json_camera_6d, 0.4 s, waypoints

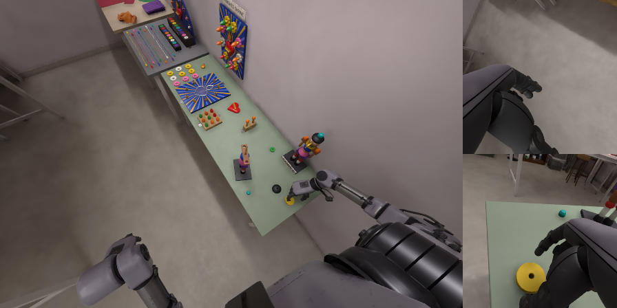R 353 247 853, -1 67 74, -100 -8 6, 40, tips 15 8 125, 24 84 126, 5 43 74, -11 40 66, -27 38 59. L -345 371 558, -8 76 64, 42 61 -67, 96, tips 15 12 123, 26 -105 124, 5 -106 125, -16 -106 122, -40 -102 103. Base. Head -28 66. Camera 935, 0 -41 -91
{"right": {"position": [0.353, 0.247, 0.853], "rotation": [-0.095, 0.740, -0.666, -0.995, -0.076, 0.057], "gripper": 0.040, "thumb": [0.015, 0.008, 0.125], "index": [0.024, 0.084, 0.126], "middle": [0.005, 0.043, 0.074], "ring": [-0.011, 0.040, 0.066], "little": [-0.027, 0.038, 0.059]}, "left": {"position": [-0.345, 0.371, 0.558], "rotation": [0.902, -0.217, 0.373, 0.424, 0.611, -0.669], "gripper": 0.096, "thumb": [0.015, 0.012, 0.123], "index": [0.026, -0.105, 0.124], "middle": [0.005, -0.106, 0.125], "ring": [-0.016, -0.106, 0.122], "little": [-0.040, -0.102, 0.103]}, "base": [0.000, 0.000, 0.000], "head": [-0.487, 1.150]}

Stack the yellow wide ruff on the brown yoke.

{"right": {"position": [0.353, 0.247, 0.853], "rotation": [-0.095, 0.740, -0.666, -0.995, -0.076, 0.058], "gripper": 0.071, "thumb": [0.015, -0.013, 0.123], "index": [0.025, 0.104, 0.125], "middle": [0.005, 0.043, 0.074], "ring": [-0.012, 0.041, 0.065], "little": [-0.028, 0.038, 0.059]}, "left": {"position": [-0.345, 0.371, 0.558], "rotation": [0.902, -0.217, 0.373, 0.424, 0.611, -0.669], "gripper": 0.096, "thumb": [0.015, 0.012, 0.123], "index": [0.026, -0.105, 0.124], "middle": [0.005, -0.106, 0.125], "ring": [-0.016, -0.106, 0.122], "little": [-0.040, -0.102, 0.103]}, "base": [0.000, 0.000, 0.000], "head": [-0.487, 1.150]}
